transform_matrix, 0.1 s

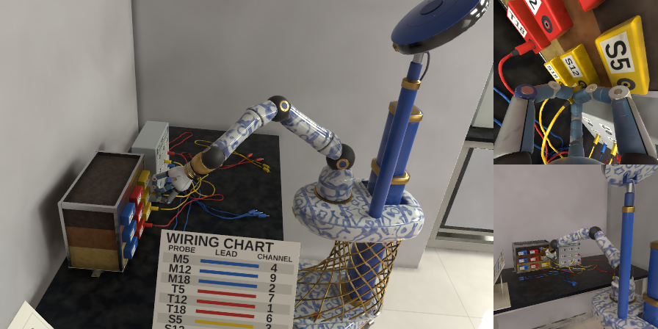R 771 135 120, 76 -14 -64, 16 -91 39, 6, tips 0 -14 132, 5 2 127, -11 8 132. Base. Camera 710 1411 990, -17 -85 -50, -99 15 7
matrix: 0.633 0.164 0.756 0.771 0.399 -0.906 -0.138 0.135 0.663 0.390 -0.639 0.120; gripper: 0.006; thumb: 0.000 -0.014 0.132; index: 0.005 0.002 0.127; middle: -0.011 0.008 0.132
base: 0.000 0.000 0.000

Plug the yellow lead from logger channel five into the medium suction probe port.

matrix: 0.600 0.145 0.787 0.775 0.405 -0.903 -0.143 0.136 0.690 0.404 -0.601 0.123; gripper: 0.000; thumb: 0.000 -0.004 0.126; index: 0.003 0.001 0.128; middle: 0.000 -0.001 0.123
